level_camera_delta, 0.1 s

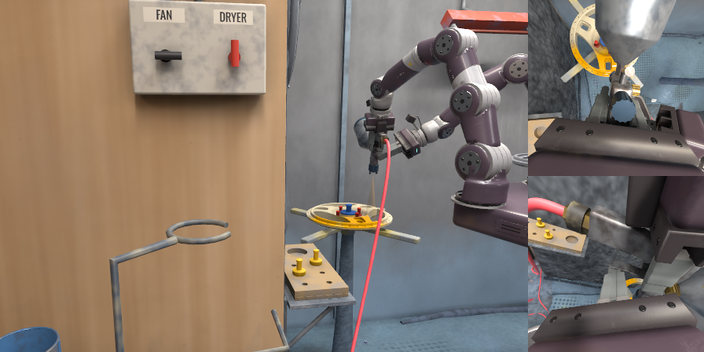R 406 194 1395, -90 44 4, -22 -52 83, 0. L 402 168 1444, 5 92 38, 100 -4 -5, 27. Base. Camera 473, 0 19 98, 100 0 0

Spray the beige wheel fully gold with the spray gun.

R512495498500500499501 L517500503503500497473 B500500500
